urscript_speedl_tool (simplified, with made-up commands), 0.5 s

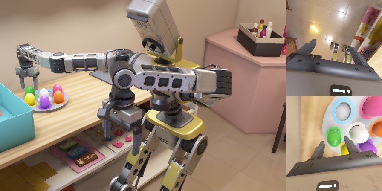R -577 806 1582, 0 100 0, 98 0 -19, 63. L -37 554 771, 0 100 0, -73 0 69, 110. Base. Camera 882, 2 46 89, 100 -5 0

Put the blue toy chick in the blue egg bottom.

right: speedl(in_tool([0.118, 0.066, -0.049, 0.00, 0.00, 0.00]), a=5)
right: rq_move(108)
left: speedl(in_tool([0.000, 0.000, 0.000, 0.00, 0.00, 0.00]), a=5)
left: rq_move(0)
set_base([0.000, 0.000, 0.000])
